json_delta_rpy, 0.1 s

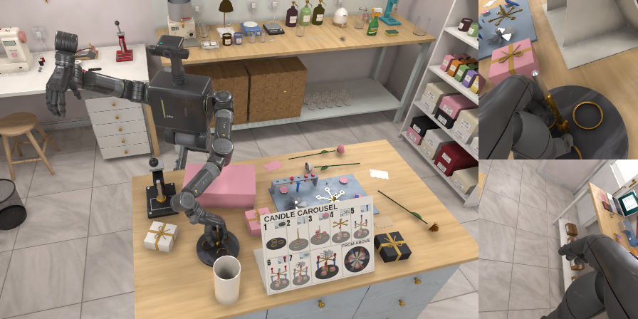R 481 -249 454, 0 0 -100, 100 0 0, 96, tips 15 -12 123, 21 106 124, 4 106 125, -13 107 122, -28 104 102. L 667 355 38, 33 19 -93, 50 -87 0, 14, tips 15 -27 124, 15 -67 125, 7 -44 74, -10 -40 66, -21 -39 60. Base. Camera 1431 575 1186, -73 -14 -67, -21 98 2

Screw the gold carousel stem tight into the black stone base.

{"left": {"grip": 0.13, "thumb": {"thumb_x": 0.1, "thumb_y": -2.8, "thumb_z": 0.0}, "index": {"index_x": 0.2, "index_y": 2.2, "index_z": 0.1}}}
